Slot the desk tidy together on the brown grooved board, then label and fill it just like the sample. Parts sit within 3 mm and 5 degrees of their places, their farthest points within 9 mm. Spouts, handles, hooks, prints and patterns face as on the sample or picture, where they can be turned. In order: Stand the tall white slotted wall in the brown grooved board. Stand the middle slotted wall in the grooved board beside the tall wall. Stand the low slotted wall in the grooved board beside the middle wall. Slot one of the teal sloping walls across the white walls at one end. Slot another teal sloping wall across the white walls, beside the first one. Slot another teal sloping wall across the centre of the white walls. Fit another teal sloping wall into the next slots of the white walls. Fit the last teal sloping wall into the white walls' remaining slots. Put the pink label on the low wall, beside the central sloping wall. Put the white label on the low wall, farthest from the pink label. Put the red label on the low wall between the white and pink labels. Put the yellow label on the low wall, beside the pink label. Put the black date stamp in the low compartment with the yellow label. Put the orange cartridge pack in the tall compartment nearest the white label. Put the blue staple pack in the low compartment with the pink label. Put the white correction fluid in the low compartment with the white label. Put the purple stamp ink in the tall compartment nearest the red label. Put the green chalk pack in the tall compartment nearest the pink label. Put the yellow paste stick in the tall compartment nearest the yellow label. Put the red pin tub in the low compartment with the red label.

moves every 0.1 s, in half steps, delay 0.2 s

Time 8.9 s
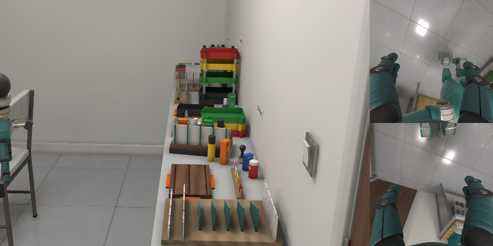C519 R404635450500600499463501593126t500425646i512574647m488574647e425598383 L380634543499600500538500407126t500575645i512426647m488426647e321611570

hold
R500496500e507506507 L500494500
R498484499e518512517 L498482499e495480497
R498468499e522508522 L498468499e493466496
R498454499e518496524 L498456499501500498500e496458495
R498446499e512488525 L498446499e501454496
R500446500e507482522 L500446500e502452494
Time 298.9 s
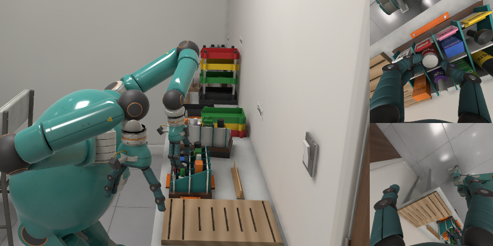C519 R475633499500600500413500549126t500425645i512574646m488574646e407602492 L505666631515599502549491587035t500528646i512475647m488476646e508580697

L474424509501500510500t500518499i500480499m500479500
L468412512499500512500t500524500i500475500m500474500e463466530
L463410512498500513500t500528500i500473500m500473500
L467418509499500512500t500529500i500472500m500472500
L474432509501500510500t500520501i500478500m500478500
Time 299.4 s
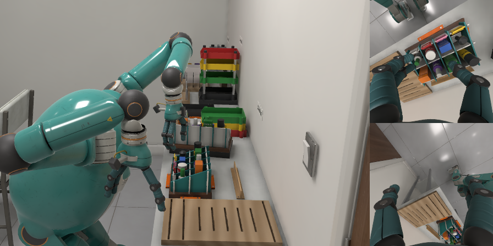C519 R475633499500600500413500549126t500425645i512574646m488574646e407602492 L499645633508600501550495587077t500548646i512454647m488454647e500573704

L481452507502500508500
L488470504501500506500t500505500i500494499m500493499
L494486501t500505499
L500496500499500502500t500503499
L500500500i500499500
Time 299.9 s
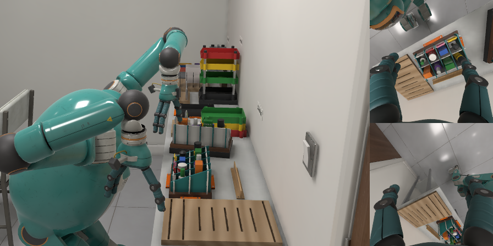C519 R475633499500600500413500549126t500425645i512574646m488574646e406602492 L492631635500600501550499586126t500573646i512427647m488427647e495569708

hold
hold
hold
hold
hold
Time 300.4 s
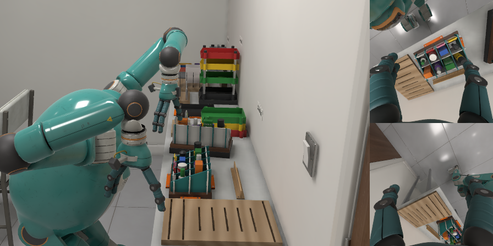C519 R475633499500600500413500549126t500425645i512574646m488574646e406602492 L492631635500600500550500586126t500575646i512426647m488426646e495569709

hold
hold
hold
hold
hold
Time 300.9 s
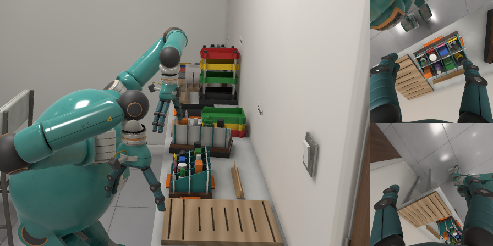C519 R475633499500600500413500549126t500425645i512574646m488574646e406602492 L492631635500600501550500586126t500575646i512426647m488426646e495569709

done
